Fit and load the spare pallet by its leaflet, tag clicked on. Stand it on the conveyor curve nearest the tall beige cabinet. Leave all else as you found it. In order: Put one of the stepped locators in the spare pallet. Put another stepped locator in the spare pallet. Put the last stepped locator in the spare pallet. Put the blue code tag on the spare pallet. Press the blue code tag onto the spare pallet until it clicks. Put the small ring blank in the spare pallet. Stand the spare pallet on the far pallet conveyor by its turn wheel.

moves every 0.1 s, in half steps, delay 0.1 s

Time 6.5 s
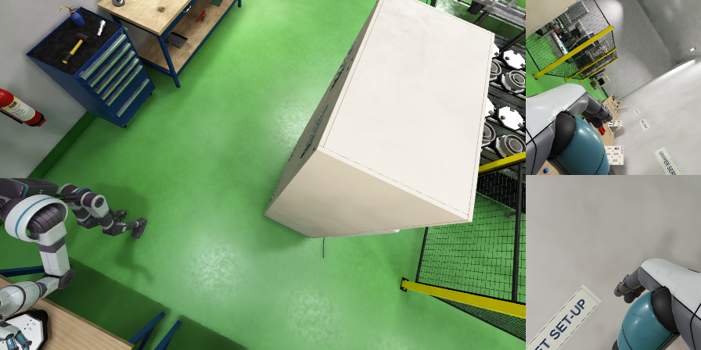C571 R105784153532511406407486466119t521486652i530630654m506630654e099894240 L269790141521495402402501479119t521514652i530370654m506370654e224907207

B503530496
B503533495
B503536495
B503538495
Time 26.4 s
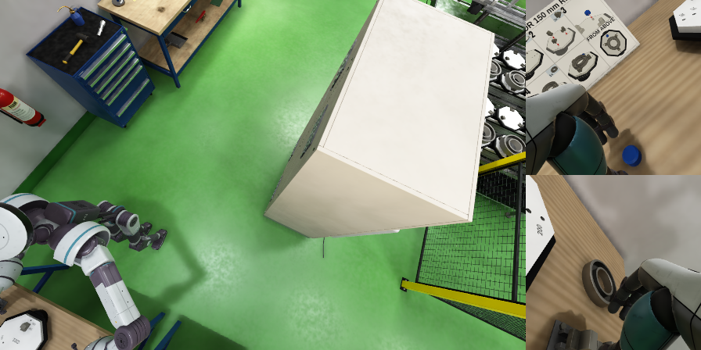C571 R125914165454587518438482424047t522524653i530592655m506592654e148920276 L276929089499600498565502576051t522478653i530407654m506407654e380815157

R443532523537470512500
R466516512520482506500
R488506504506492502500
hold
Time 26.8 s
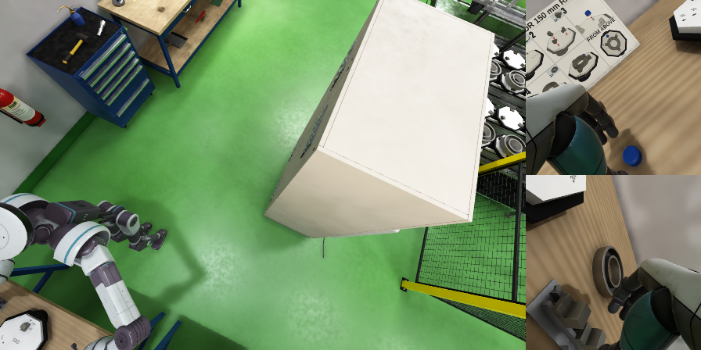C571 R112920170441576528457500410047t522524653i530592655m506592654e135912284 L276929089499600498565502576051t522478653i530407654m506407654e381815157

hold
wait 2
R500502500
R500504500
hold
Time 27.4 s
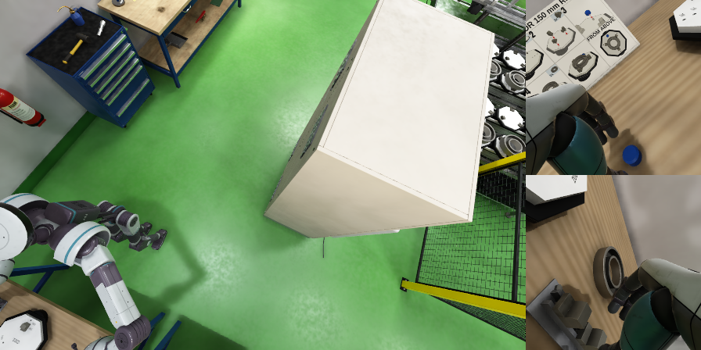C571 R112920170441576527458500409047t522524653i530592655m506592654e134912285 L276929089499600498565502576051t522478653i530407654m506407654e381815157

hold
hold
R487522509t500504500i499497500m500497500
R474546514501500498500t500505500i499495500m500496500
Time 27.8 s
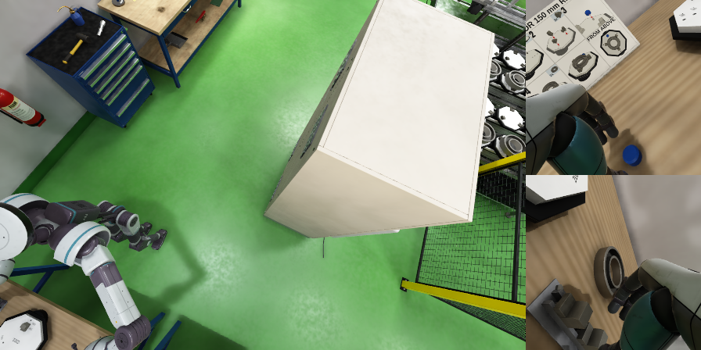C571 R112920170441576527458500409047t522524653i530592655m506592654e135912285 L276929089499600498565502576051t522478653i530407654m506407654e381815157

R466556519t500505500m500496500
R470542514t500505500i500495500m500496500
R482526510t500504500i500495500m500496500
R493510503t500504500i500495500m500496500
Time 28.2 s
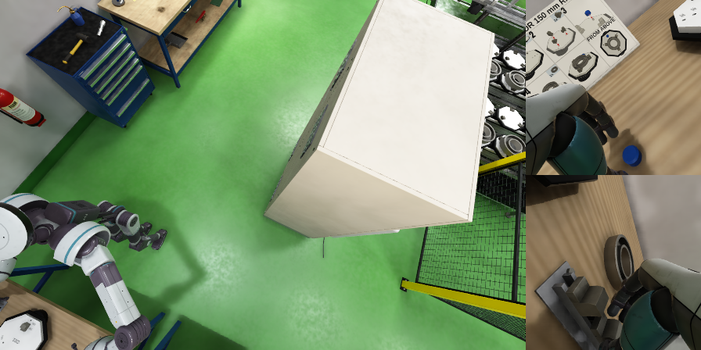C571 R106930174442577528457501409035t522531654i529586655m506587654e134913291 L276929089499600498565502576051t522478653i530407654m506407654e381815157

Rt500505500i500495500m500496500
Rt499505500i500495500m499496500
Rt500500499i500495500m499496500
Rt500499499i500500499m500496500
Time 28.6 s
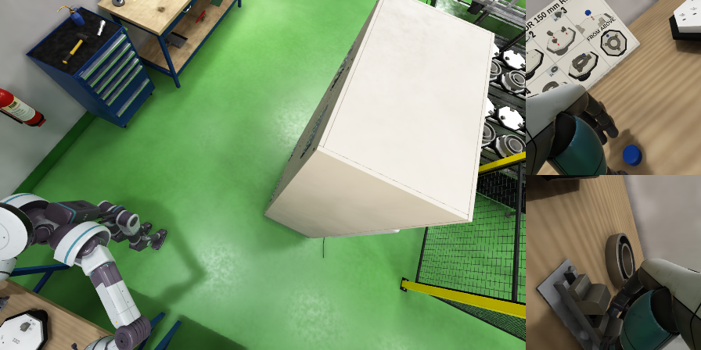C571 R106931174442577528458500409027t521534654i529581655m506582654e134913292 L276929089499600498565502576051t522478653i530407654m506407654e381815157

Rt500508499i500496499m500499500
Rt501520496i500491497m500498499
Rt502529492i500484496m500495498
Rt503529490i500482494m501492496
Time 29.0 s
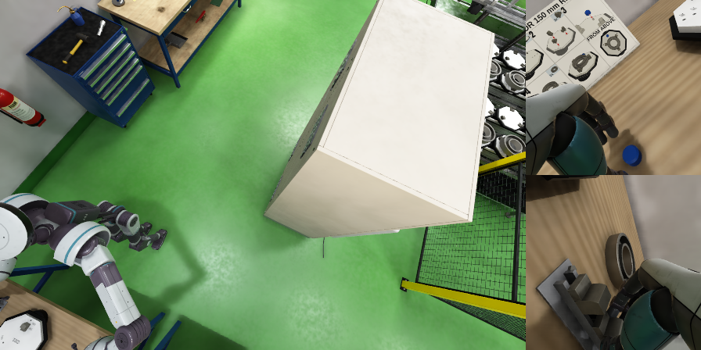C571 R106931174442577528458500409026t521535654i530580655m506581654e134913292 L276929089499600498565502576051t522478653i530407654m506407654e381815157

Rt503528491i500481494m501491497
hold
R500496500m500491497
R500470500
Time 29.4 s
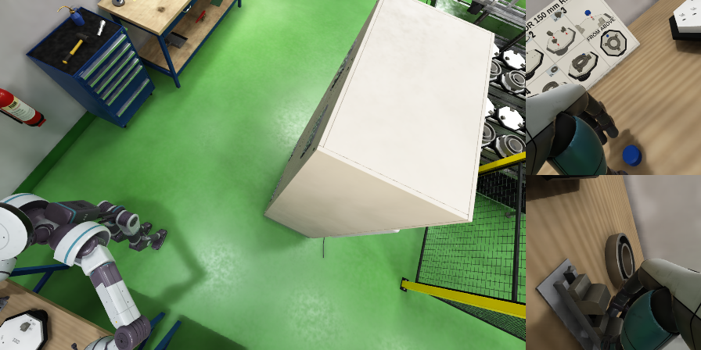C571 R106931174442577528458500409024t521536653i530580655m506581654e134913292 L276929089499600498565502576051t522478653i530407654m506407654e381815157

R504436498500496500500
R515400488500486500500
R534392477500472500500e466466478
R556418460500452500500e465466492
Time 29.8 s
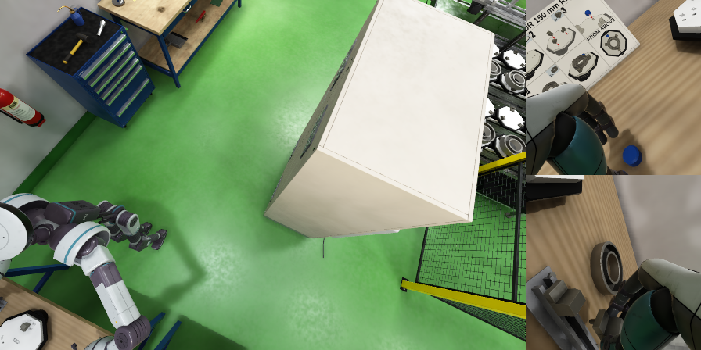C571 R108916172440576523464500407024t521536653i530580655m506581654e132910290 L276929089499600498565502576051t522478653i530407654m506407654e381815157

R572458447500434500500
R581488440500424500500
R580490438500424500500
R580492438499424497500
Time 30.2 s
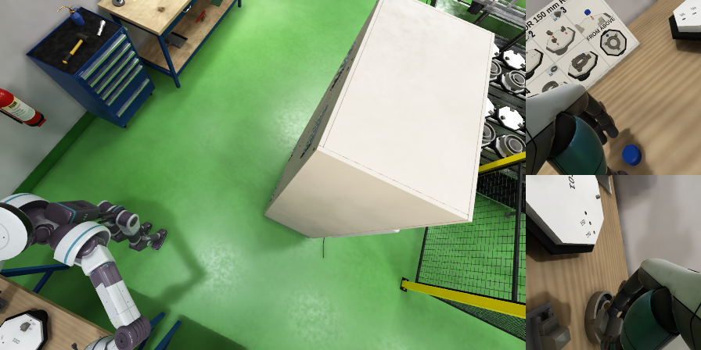C571 R122908160435576495509501400024t522536653i530580655m506581654e125904290 L276929089499600498565502576051t522478653i530407654m506407654e380815157

R579494436499422497500
R577496435499422497500
R576496437499422497500
R576498437499422497500
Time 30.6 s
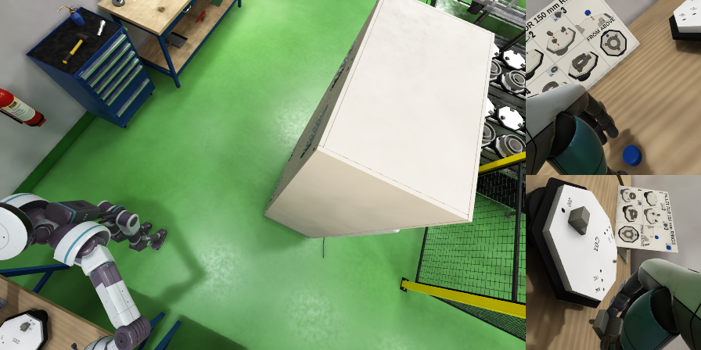C571 R139907146447576463559502419024t521536653i530580655m506581654e118896288 L276929089499600498565502576051t522478653i530407654m506407654e380815157

R573498435499422497500
R574498433499422497500e488470426
R573496430499422497500e503482410
R574500429500422496500e521490393
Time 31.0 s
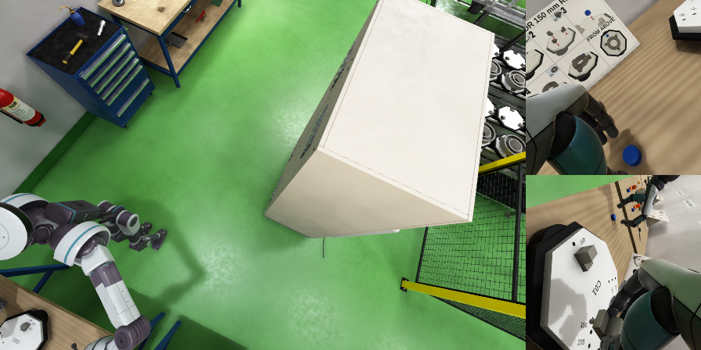C571 R155907132474576441592502461024t521536653i530580655m506581654e113888277 L276929089499600498565502576051t522478653i530407654m506407654e380815157

R573498428501424498500
R574500426501424498500
R576502425501424498500
R575500424501424498500
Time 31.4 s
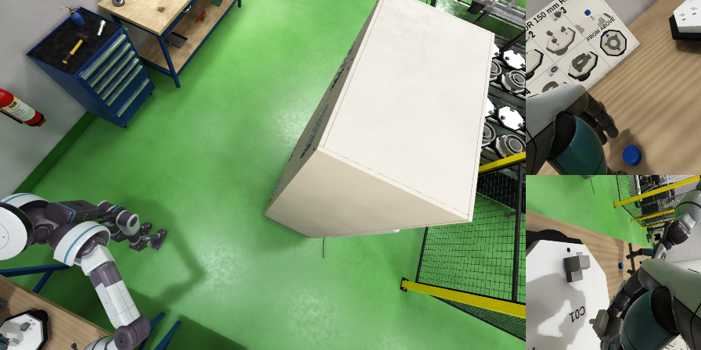C571 R171907117509577436599501515024t521536653i530580655m506581654e119886254 L276929089499600498565502576051t522478653i530407654m506407654e380815157

R571504429500430500500
R554522449502448501500
R533540471502470501500
R511534490
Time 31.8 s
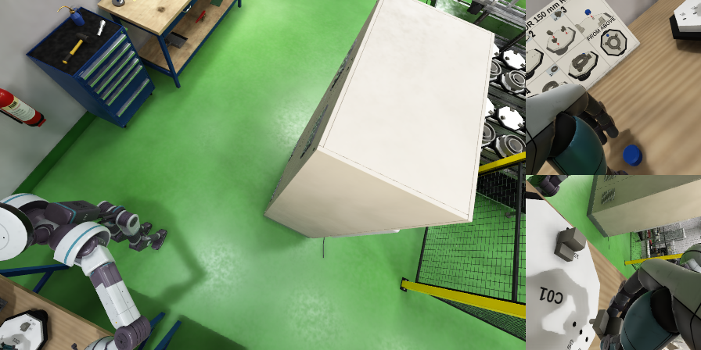C571 R185910105536576446583500555024t521536653i530580655m506581654e134881226 L276929089499600498565502576051t522478653i530407654m506407654e380815157

hold
hold
hold
hold
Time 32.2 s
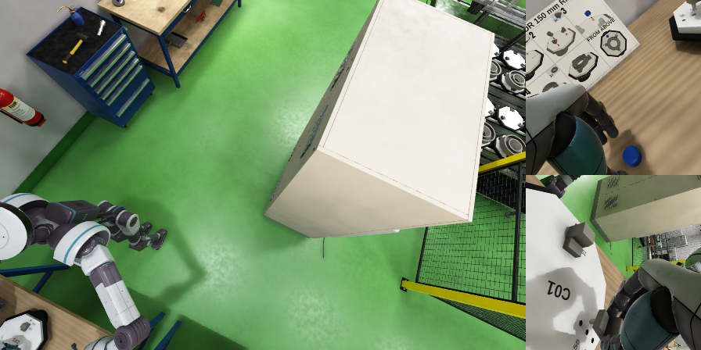C571 R186913104537576447582500557024t521536653i530580655m506581654e136881223 L276929089499600498565502576051t522478653i530407654m506407654e380815157

R498502499t504527491i499481494m500490496
R493504500
R489506502
R488506504
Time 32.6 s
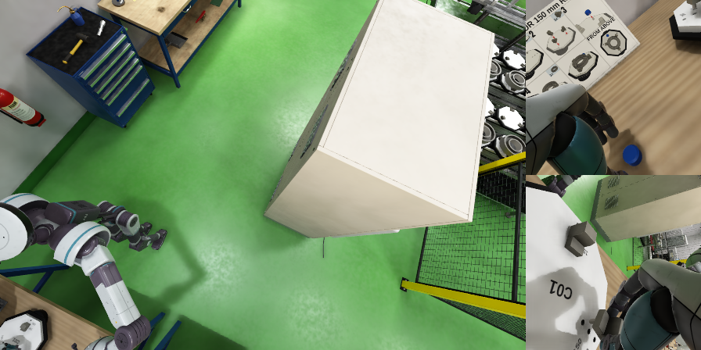C571 R185914104537577447582500557024t522536653i530580655m506581654e136881223 L276929089499600498565502576051t522478653i530407654m506407654e380815157

R489506502
R491504499
R497504498
R504504498
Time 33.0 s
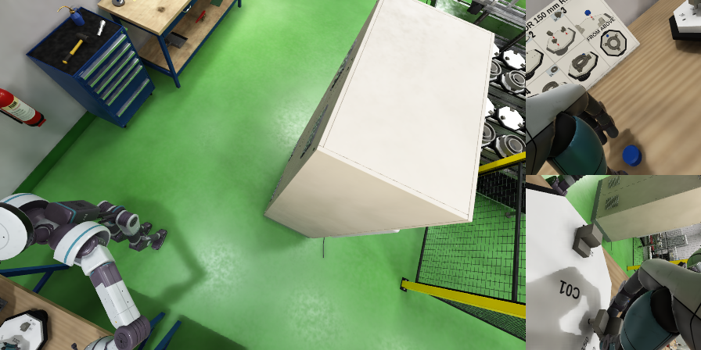C571 R183915104537577447582500557024t522536653i530580655m506581654e136881224 L276929089499600498565502576051t522478653i530407654m506407654e380815157

R508504498
R508504498
R507502497
R506504499
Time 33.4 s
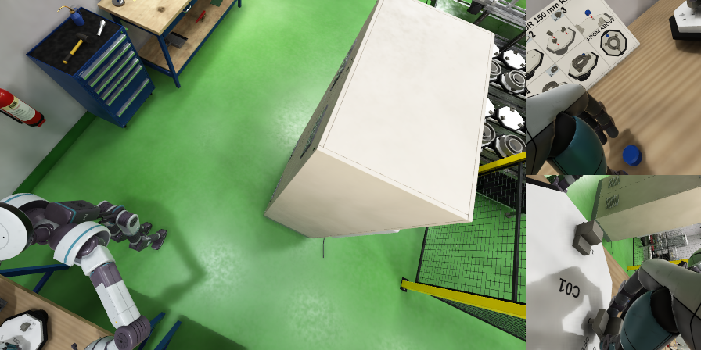C571 R184916104537577447582500557024t522536653i530580655m506581654e137882223 L276929089499600498565502576051t522478653i530407654m506407654e380815157

R503506499
R499510502
R496510502
R496510502
